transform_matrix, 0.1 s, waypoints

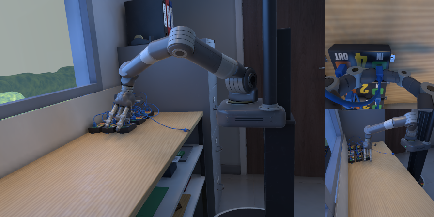R 658 101 43, 22 7 -97, -2 100 7, 6, tips 0 -16 157, 30 119 162, 0 14 158, -30 118 162. Base. Camera -11 1330 378, 33 -92 -19, -94 -32 -9
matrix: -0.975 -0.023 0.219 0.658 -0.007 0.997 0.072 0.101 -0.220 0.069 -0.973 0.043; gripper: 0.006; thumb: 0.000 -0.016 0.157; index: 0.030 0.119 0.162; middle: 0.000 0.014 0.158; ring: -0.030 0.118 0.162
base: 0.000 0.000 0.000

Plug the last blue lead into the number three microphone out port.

matrix: -0.975 -0.023 0.219 0.658 -0.007 0.997 0.073 0.102 -0.221 0.069 -0.973 0.045; gripper: 0.000; thumb: 0.000 0.006 0.142; index: 0.030 0.113 0.166; middle: 0.000 -0.020 0.132; ring: -0.030 0.113 0.167
